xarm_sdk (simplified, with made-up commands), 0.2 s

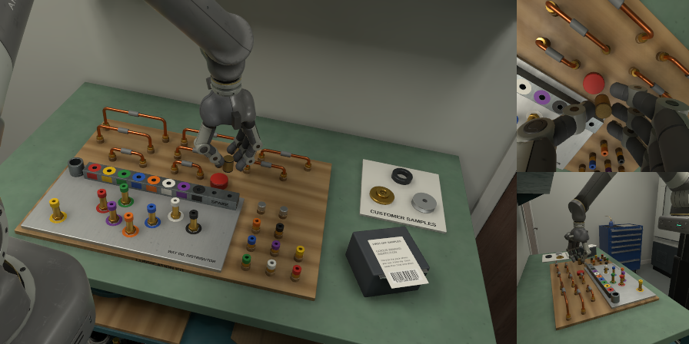R 650 -108 108, 4 -6 -100, 60 -80 7, 20, tips 0 -22 175, 30 18 177, 0 22 178, -30 18 177. Base. Camera -120 -318 758, 75 13 -65, 25 -96 9
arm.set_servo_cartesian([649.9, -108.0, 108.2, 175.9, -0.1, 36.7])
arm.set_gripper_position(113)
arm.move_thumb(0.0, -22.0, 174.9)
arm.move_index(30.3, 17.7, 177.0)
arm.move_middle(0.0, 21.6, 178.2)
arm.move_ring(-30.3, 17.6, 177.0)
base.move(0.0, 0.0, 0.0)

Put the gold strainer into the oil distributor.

arm.set_servo_cartesian([636.5, -59.1, 109.0, 176.3, 0.2, 47.2])
arm.set_gripper_position(30)
arm.move_thumb(0.0, -19.8, 173.4)
arm.move_index(30.3, 17.9, 177.0)
arm.move_middle(0.0, 17.0, 177.0)
arm.move_ring(-30.3, 17.9, 177.0)
